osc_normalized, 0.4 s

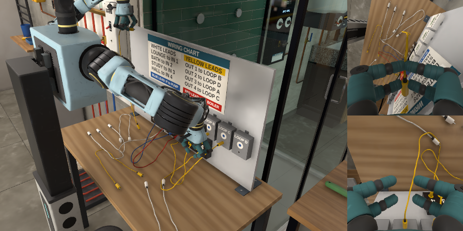R 355 -342 203, 4 0 -100, 0 100 0, 24, tips 19 -20 110, 19 20 109, -19 20 109, -19 -20 109. L 405 226 574, 2 -4 -100, 91 42 0, 0, tips 19 4 107, 19 -5 108, -19 -11 107, -19 11 107. Base. Camera -283 -987 884, 55 68 -49, 78 -63 1

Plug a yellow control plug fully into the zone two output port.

[0.000, 0.000, 0.000, 0.000, 0.000, 0.000, 0.56, 0.000, 0.000, 0.000, 0.000, 0.000, 0.000, 0.000, 0.000, 0.000, 0.000, 0.000, 0.000, -0.001, -0.001, 0.217, 0.000, 0.000, 0.000, 1.00, 0.000, 0.000, 0.000, 0.000, 0.000, 0.000, 0.000, 0.000, 0.000, 0.000, 0.000, 0.000, 0.000, 0.000, 0.000]
